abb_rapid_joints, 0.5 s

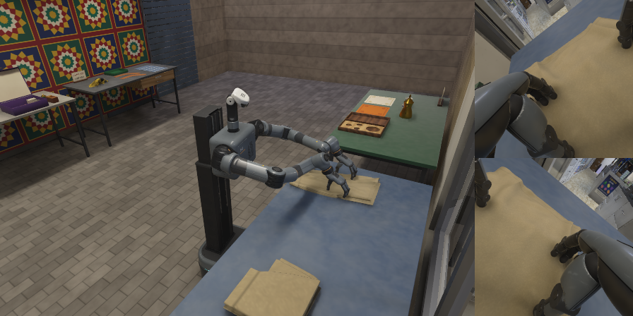R joints 80 17 -83 79 45 -72 92, 628 139 21, -1 6 -100, 100 -5 -1, 81, tips 17 -2 123, 28 95 125, 6 96 124, -17 96 121. L joints 27 62 -29 103 49 -60 35, 638 321 20, 2 -5 -100, -100 5 -2, 78, tips 17 1 124, 28 -94 125, 6 -94 125, -17 -94 121. Torso joints 546. Base. Camera 811 -1370 1071, -42 76 -49, 89 45 -5
T_ROB_R: MoveAbsJ [80.4,16.6,-83.1,78.6,45.3,-72.3,92.0], vmax, fine, tool0;
T_ROB_R: g_MoveTo 81.1;
T_ROB_R: Set_thumb [16.5,-2.1,123.4];
T_ROB_R: Set_index [28.0,95.3,124.8];
T_ROB_R: Set_middle [5.6,95.6,124.3];
T_ROB_R: Set_ring [-17.0,95.6,120.9];
T_ROB_L: MoveAbsJ [26.7,62.4,-28.8,103.2,48.7,-60.4,35.1], vmax, fine, tool0;
T_ROB_L: g_MoveTo 78.2;
T_ROB_L: Set_thumb [16.7,0.8,123.7];
T_ROB_L: Set_index [27.9,-93.6,124.6];
T_ROB_L: Set_middle [5.6,-94.2,124.8];
T_ROB_L: Set_ring [-16.8,-93.6,121.3];
Set_torso [545.5];
Set_base [0.0,0.0,0.0];

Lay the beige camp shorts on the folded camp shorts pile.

T_ROB_R: MoveAbsJ [80.1,16.2,-83.5,77.7,45.1,-71.7,92.0], vmax, fine, tool0;
T_ROB_R: g_MoveTo 81.2;
T_ROB_R: Set_thumb [16.7,-1.7,123.5];
T_ROB_R: Set_index [27.8,95.5,124.8];
T_ROB_R: Set_middle [5.6,95.7,125.2];
T_ROB_R: Set_ring [-16.7,95.8,120.9];
T_ROB_L: MoveAbsJ [26.7,62.1,-29.1,102.6,48.5,-60.1,34.9], vmax, fine, tool0;
T_ROB_L: g_MoveTo 77.8;
T_ROB_L: Set_thumb [16.7,-0.1,123.6];
T_ROB_L: Set_index [27.5,-93.9,124.6];
T_ROB_L: Set_middle [5.6,-94.3,123.7];
T_ROB_L: Set_ring [-17.1,-93.8,121.3];
